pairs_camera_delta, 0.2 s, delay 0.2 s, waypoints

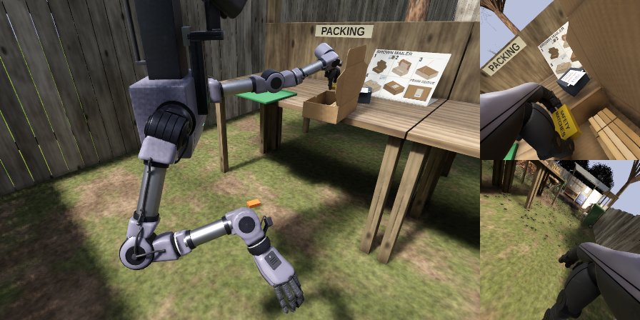R 120 363 751, 10 87 48, 70 28 -66, 96, tips 15 -12 123, 26 105 124, 5 106 125, -16 106 122, -40 102 103. L 510 -409 1442, 12 82 56, -63 50 -59, 54, tips 15 -14 124, 24 -83 125, 5 -83 125, -12 -43 56, -28 -40 51. Base. Camera 1332, -3 -88 -48

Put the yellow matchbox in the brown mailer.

R: position x=-2 y=+0 z=+3 rotation rx=+0.1 ry=+0.0 rz=+0.0 thumb thumb_x=+0 thumb_y=+0 thumb_z=+0 | L: position x=-2 y=-1 z=+2 rotation rx=+0.1 ry=-0.1 rz=+0.0 grip=-14 thumb thumb_x=+0 thumb_y=-10 thumb_z=-1 index index_x=-1 index_y=+5 index_z=+0 middle middle_x=+0 middle_y=+6 middle_z=-1 ring ring_x=+0 ring_y=+1 ring_z=+1 little little_x=+0 little_y=+0 little_z=+0 | base forward=+10 left=-9 turn_left=+0.0
